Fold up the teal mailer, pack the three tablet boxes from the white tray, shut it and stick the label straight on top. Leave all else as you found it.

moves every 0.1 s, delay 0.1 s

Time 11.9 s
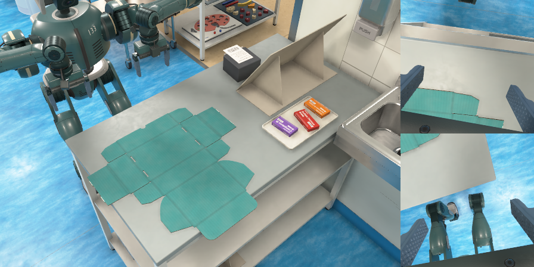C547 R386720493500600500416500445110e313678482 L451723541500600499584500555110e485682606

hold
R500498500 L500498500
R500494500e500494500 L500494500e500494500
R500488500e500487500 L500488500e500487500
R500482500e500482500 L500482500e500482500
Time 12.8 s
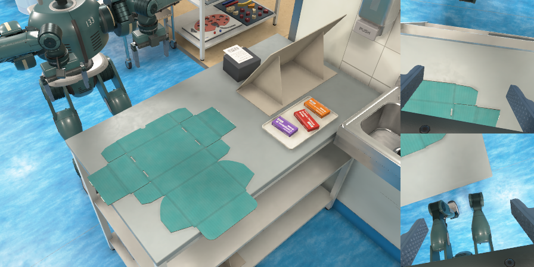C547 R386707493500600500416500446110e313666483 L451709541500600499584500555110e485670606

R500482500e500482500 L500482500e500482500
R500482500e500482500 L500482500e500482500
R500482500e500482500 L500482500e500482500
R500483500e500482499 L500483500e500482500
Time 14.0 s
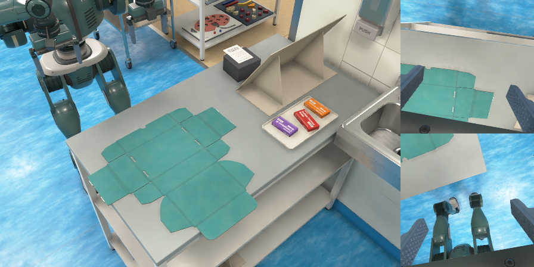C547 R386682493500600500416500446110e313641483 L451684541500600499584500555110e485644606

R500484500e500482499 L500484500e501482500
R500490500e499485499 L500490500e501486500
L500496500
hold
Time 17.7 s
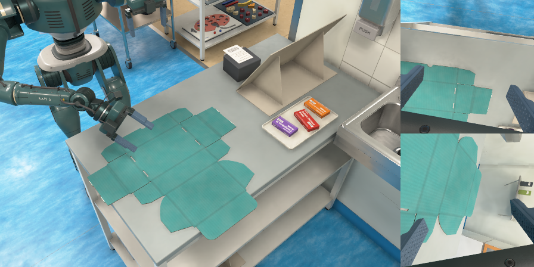C547 R451723450577558473555419480110e334690478 L451680541500600499583500555110e485638606

R493517511548525505500e514509506
R495511516545522505500e514507506
R496507519540518505500e512507506
R497504521536515505500
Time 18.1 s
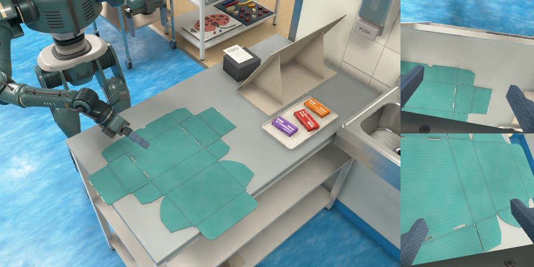C547 R449728455567574492543453423110e339693480 L451679541500600499583500555110e485638606

R497502521531512504500
R498498518525509504500
R498498515519506503500
R499498511513504502500
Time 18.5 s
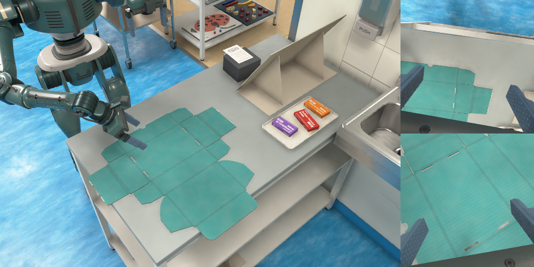C547 R448728464563576517529497404110e343695482 L451679541500600499583500555110e485638606

R499499506508502502500
hold
R500500501
hold
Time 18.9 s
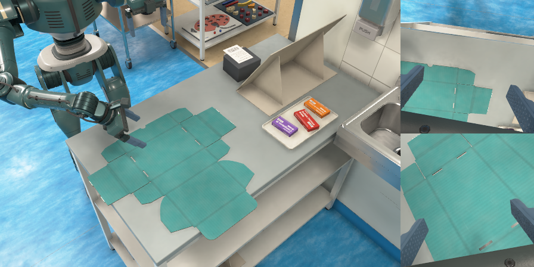C547 R447728466562576521527505404110e343695482 L451679541500600499584500555110e485638606

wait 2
L499500500
L496501499500498502500
L491503498500496505500
L486505497500494507500
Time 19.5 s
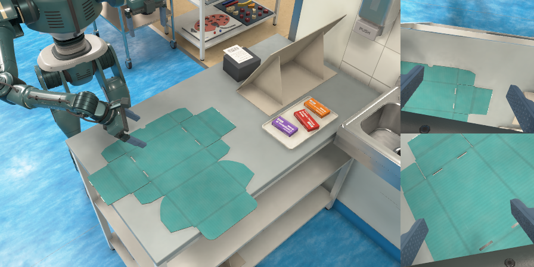C547 R447728466562576521527504404110e343695482 L449680541498600499582502557110e486639606

L480506497501491510500e499499498
L475507497502489513500e499498498
L470506496503486515500e500500496
L466505495505483517500e500501495
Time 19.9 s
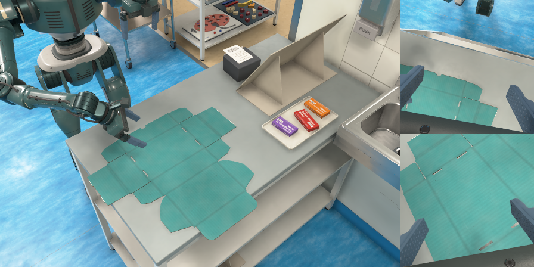C547 R447728466562576521527504404110e343695482 L441682540484599500574512566110e485639605

L462504494507480520500e500502495
L459501493509476522500e500502495
L457498492512473524500e500502494
L457495490516471525500e500503493
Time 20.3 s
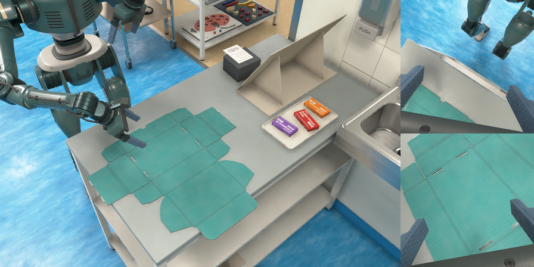C547 R447728466562576521527504404110e343695482 L425684537457590501545521587110e485639602

L458491487520468526500e500504492
L460488482525465528500e500504491
L465487478529463529500e500504492
L471487473534461529500e500504492
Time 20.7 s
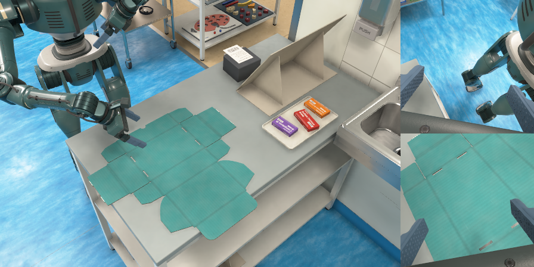C547 R447728466562576521527504404110e343695482 L405680530423563494487493599110e485640598

L479488468537460529500e500505492
L487492463541458530500e500505491
L496499458544458531500e500505491
L506504451543457532500e499506489
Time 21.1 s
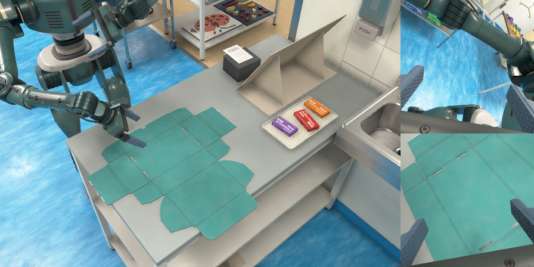C547 R447728466562576521527504404110e343695482 L396675516411536471454430555110e484642593

L518506445535457529500e500508489
L530505443523459522500e500508490
L539507444516461515500
L544513451515463511500
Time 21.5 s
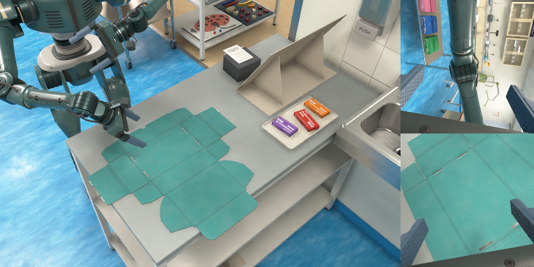C547 R447728466562576521527504404110e343695482 L403677495426525438472404496110e484644590

L547521460517464510500e500512489
L548529471520465508500e500511490
L545537483522467507500e499512489
L540541495523470506500e499512490
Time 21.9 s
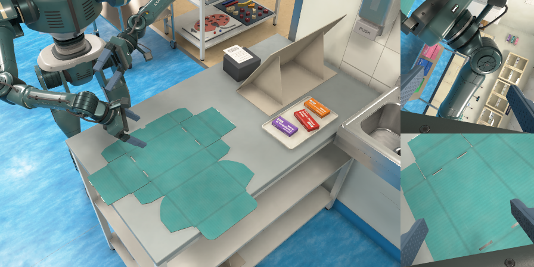C547 R447728466562576521527504404110e343695482 L423686477462536415498408461110e484648585

L535542505525473504500e499511491
L530542513526476503500e498510490
L523540520525480503500e498509491
L518537525525483502500e499509493
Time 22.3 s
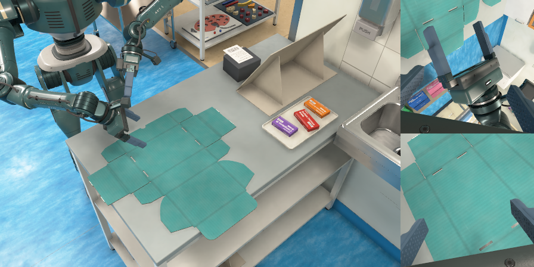C547 R447728466562576521527504404110e343695482 L439706479495569427529432433110e483654580

L512532529525486502500e498509492
L507527530524488502500e498507493
L503523531522491502500e498506494
L501518530521493502500e498507494
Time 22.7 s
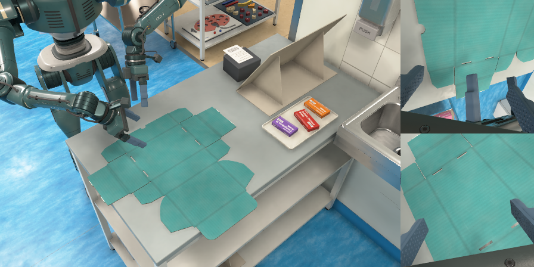C547 R447728466562576521527504404110e343695482 L444720492504590457546460421110e482658577

L499514528519494501500e498507494
L498510525516496501500e498506495
L497507522514497502500e499505497
L498505518512498502500e499504497
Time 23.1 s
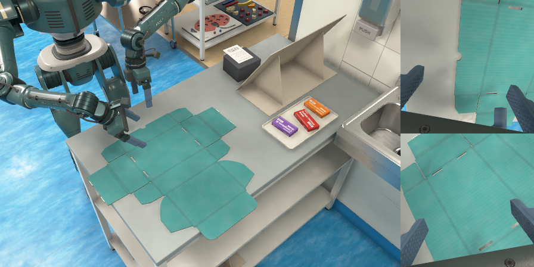C547 R447728466562576521527504404110e343695482 L444726504505598483553483417110e482661575

L498503513509499501500e499504497
L498502509506499500500e499502498
L499501505
L500500502501500500500
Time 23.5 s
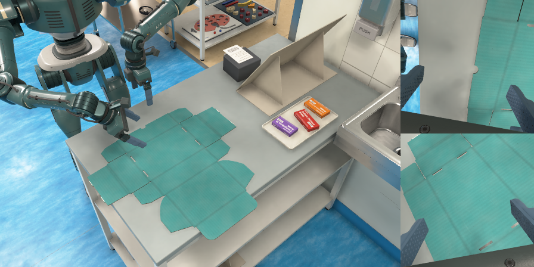C547 R447728466562576521527504404110e343696482 L443727509504600495555493417110e481662574

hold
hold
hold
B506498504
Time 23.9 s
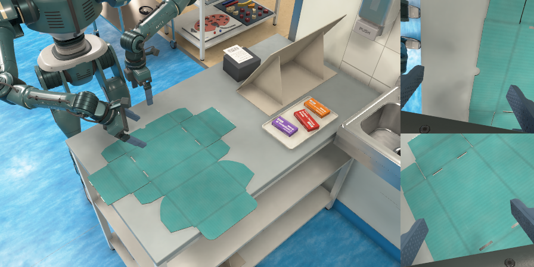C547 R447728466562576521527504404110e343695482 L443727509504600495555494417110e481662574

B518492513
R501501499501500500500 B531487522
B538485526
B534486524
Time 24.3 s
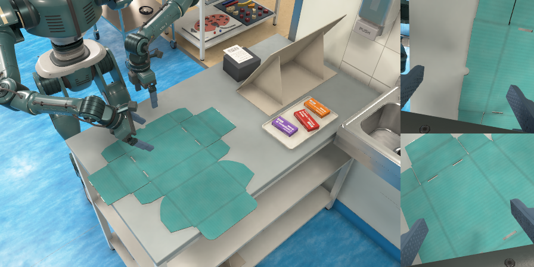C547 R455728460561576524532505405110e349695474 L449727503504600495559494419110e483662571

B522491516
hold
hold
hold
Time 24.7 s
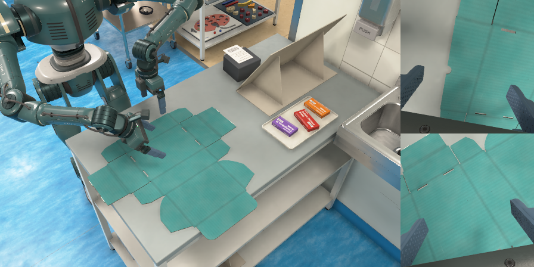C547 R462728456560576527535505407110e357695463 L454727498504600495562494422110e486662567

hold
hold
hold
R500500500 L500500500
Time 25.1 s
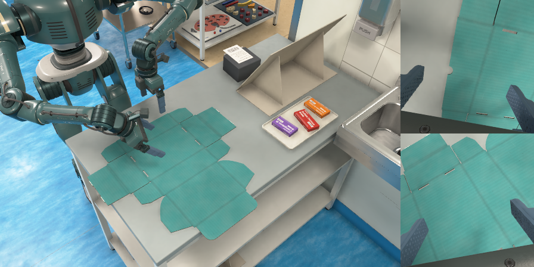C547 R462728456560576526535505407110e357695463 L454727499504600495562494422110e486662567

hold
hold
hold
R502504500500500500486 L499511498
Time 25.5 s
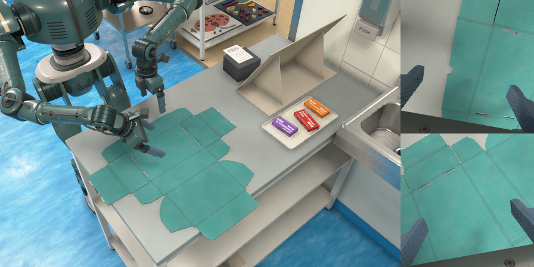C547 R462728456560576526535505407110e357695463 L454727499504600495562494422110e486662567

R503509499500499500472 L499521496
R504511498501499501500 L499525496
R504510498501499501472 L499524496
R504509499 L499522497
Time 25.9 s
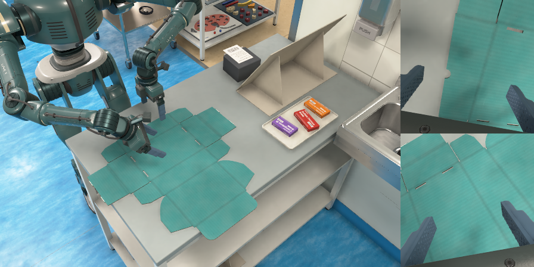C547 R463732455559576528537506407078e360696465 L453737497504600496562494422110e485667564

R504510499500499500476 L499521496
R504511498 L499519496
R504511499501499500480 L500518497500500501500
R503510498 L500515498e498504496
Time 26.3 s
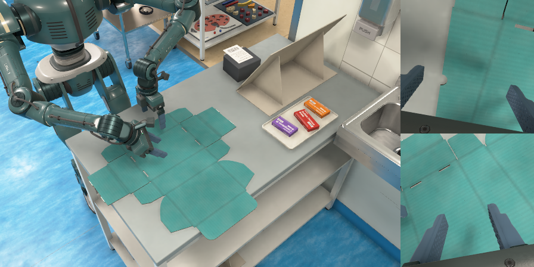C547 R465737455558576529538507408046e363697467 L453745495503600496562494422110e484672562

R505509499500499501482 L500514498e497504496
R514510508 L500511498
R524511518500500500483 L500511499
R524515521 L501510499
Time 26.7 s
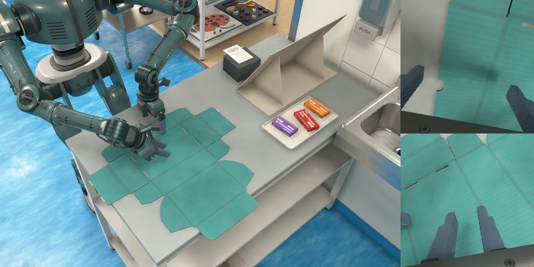C547 R469741457557576530539507408023e367697470 L453750495503600496562495422110e484673561

R520514515500501500481 L501509498
R514516511 L501508498
R510516507 L501507499
R504518503 L501506499
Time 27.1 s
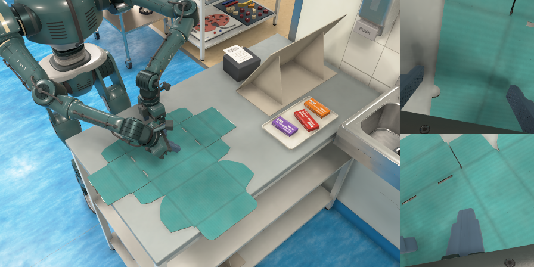C547 R477747464557576530538508408000e377697477 L453754494503600496562495422110e483676560

R501519500 L501506499
R500517499 L501504499
R500513500 L500503499
R500508500
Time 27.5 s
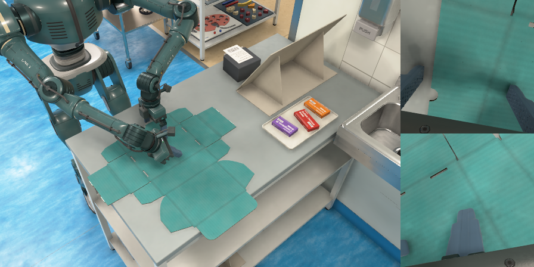C547 R478755464558576530538508408000e381698483 L454756494503600496562495422110e483677560

hold
hold
L501504499
L501506499
hold
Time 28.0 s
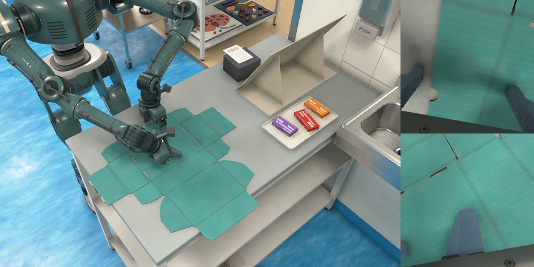C547 R478755464558576530538507408000e382698483 L454756494502600496562496422110e483677560

hold
R500508499 L503504496
R500510500 L506503493
R499511500 L508503490
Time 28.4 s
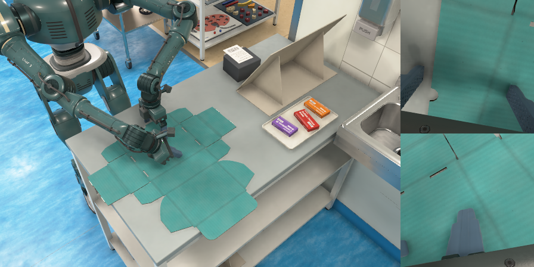C547 R478755464558575530538507408000e383697484 L454756493502600497562496421110e482678559

R498511501500500501500 L508503490
L507502492
L506501494
L505496495
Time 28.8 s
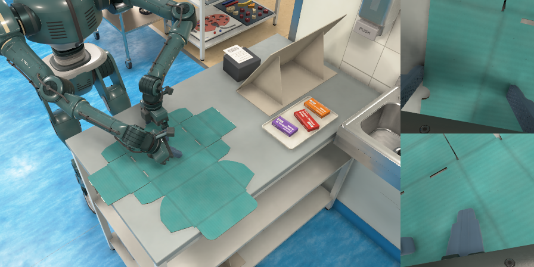C547 R478755464559575530538507408000e381698483 L455756491502600497562497421110e482678558

L506491495
R498511502 L505486494
L506483493
L508482491
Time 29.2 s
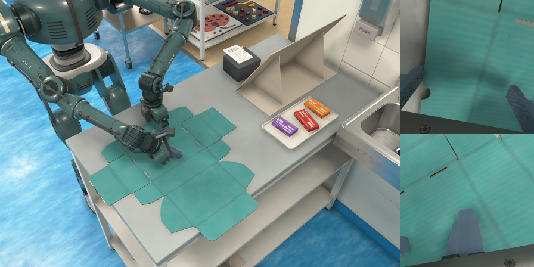C547 R478755464559575530538506408000e381698483 L456751490503600497562496421110e482676559

L510481489e499487497
L511482487
L510486489
L500497501
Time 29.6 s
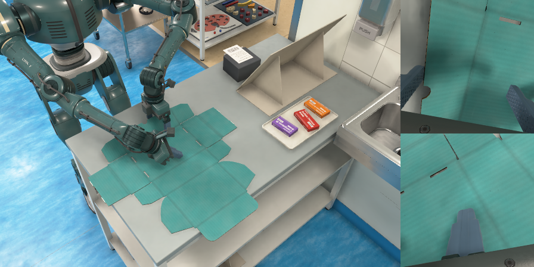C547 R478755463560575529538506408000e382697483 L458744488502600497562496421110e482672558

L490508512
L488522515
L492529510
L498526503
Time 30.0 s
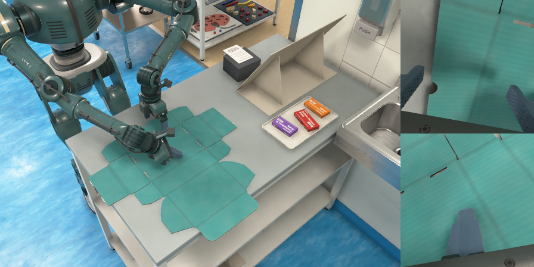C547 R478755463559575529538506408000e382698483 L454752493503600496562494422110e483675560

L502517497
L506509494
L506502492
L507497492499499499500
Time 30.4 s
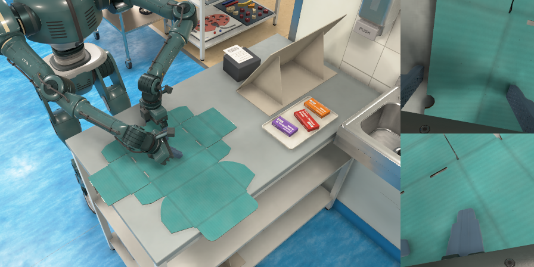C547 R478755464559575529538506408000e382697483 L456756491503600496562496422110e482678559

L504491495
L504484496e501488500
L506480494
L508480491
